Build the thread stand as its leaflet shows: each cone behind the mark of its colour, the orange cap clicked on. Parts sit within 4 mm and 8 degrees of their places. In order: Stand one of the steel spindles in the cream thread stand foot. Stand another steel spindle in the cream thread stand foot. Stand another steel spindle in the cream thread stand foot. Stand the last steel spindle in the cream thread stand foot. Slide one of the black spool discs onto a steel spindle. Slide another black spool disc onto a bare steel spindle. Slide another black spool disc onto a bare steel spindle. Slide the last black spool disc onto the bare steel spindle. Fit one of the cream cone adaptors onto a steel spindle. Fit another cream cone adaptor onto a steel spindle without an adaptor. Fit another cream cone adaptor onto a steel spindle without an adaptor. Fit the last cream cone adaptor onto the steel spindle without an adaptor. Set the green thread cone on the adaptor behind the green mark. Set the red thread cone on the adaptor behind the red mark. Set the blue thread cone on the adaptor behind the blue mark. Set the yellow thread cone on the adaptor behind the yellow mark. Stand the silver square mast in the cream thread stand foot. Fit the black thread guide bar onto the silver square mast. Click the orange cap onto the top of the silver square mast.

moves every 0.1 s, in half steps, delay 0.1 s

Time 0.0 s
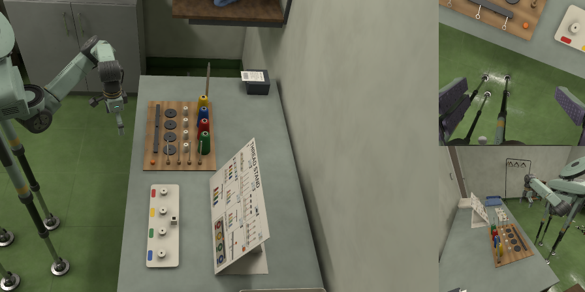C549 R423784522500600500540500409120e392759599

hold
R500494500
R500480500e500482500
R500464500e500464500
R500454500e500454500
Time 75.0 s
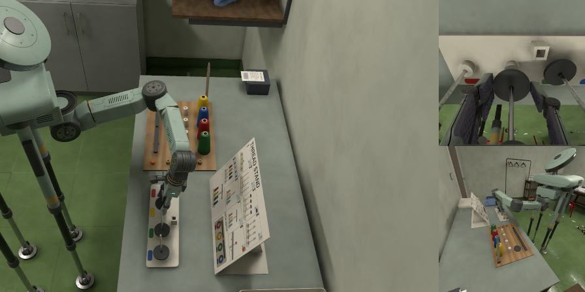C549 R472830463468595498506500400056e459774549

R500532500
R500520500
R500508500
hold
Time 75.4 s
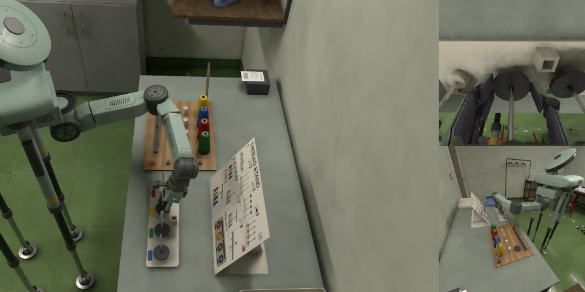C549 R472835463468595498506500400056e459777549

hold
R500500500500500500512
hold
hold
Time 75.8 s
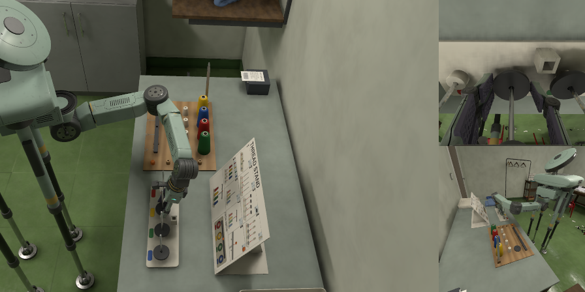C549 R472835463468595498506500400060e459777549

hold
hold
hold
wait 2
R500480500
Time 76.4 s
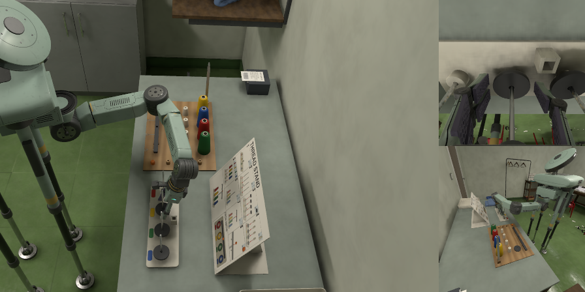C549 R472835463468595498506500400068e459777549

R500456500
R500428500499500494500e492452499
R500410500500500486500
R498396502501500476500
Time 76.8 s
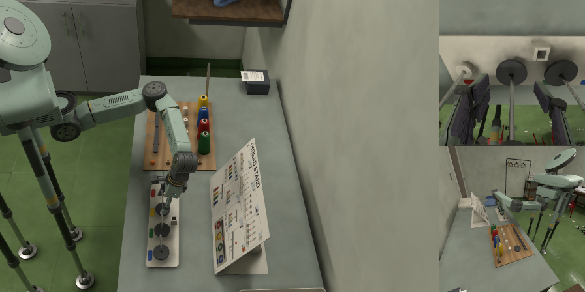C549 R472822463473596498506500400068e457768549

R499390508503500468495
R499406530503500472500
R496428557502500480500
R498462589501498490500
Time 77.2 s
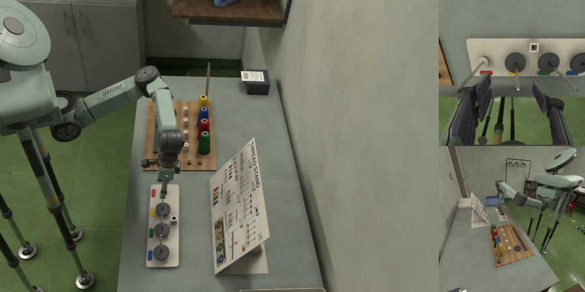C549 R472802469492600499506500400063e450755555

R498486609
R497500617500498500500
R497504617
R496510615e439518587
